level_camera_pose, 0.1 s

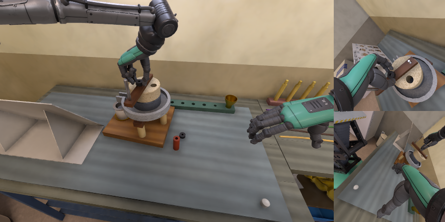R 290 324 222, 0 100 0, -99 0 13, 96, tips 15 -27 114, 21 120 115, 4 120 116, -13 121 113, -28 117 92. L -99 272 444, 0 100 0, 91 0 -41, 26, tips 15 -26 125, 24 -67 126, 7 -67 125, -10 -41 66, -21 -39 59. Base. Head 8 38. Camera 539, -1 68 73, 100 1 0
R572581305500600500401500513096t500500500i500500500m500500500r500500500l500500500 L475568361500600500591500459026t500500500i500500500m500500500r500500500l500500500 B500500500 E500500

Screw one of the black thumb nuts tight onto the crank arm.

Rt500499499l500501500 L475568361500600500600500500017t500497500i500508499m500505500l500500499 E499500
